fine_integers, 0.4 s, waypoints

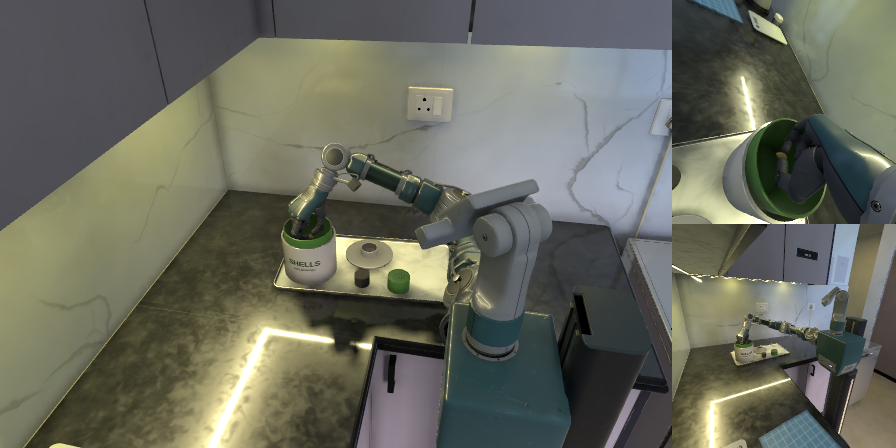R 476 -461 117, 0 -1 -100, 67 74 0, 2, tips 18 34 106, 19 57 108, 7 45 64, -10 42 57, -22 41 52. Base. Camera 132 548 884, 21 -80 -56, -97 -24 -3
47637,-46069,11749,11225,29269,-81,174,1776,3386,10637,1905,5668,10762,670,4451,6436,-1047,4158,5749,-2187,4147,5223,0,0,0

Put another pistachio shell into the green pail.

47615,-46171,8746,11225,29250,-119,199,1773,3284,10644,1895,5767,10771,671,4459,6438,-1046,4072,5745,-2121,4065,5269,-7,7,-1
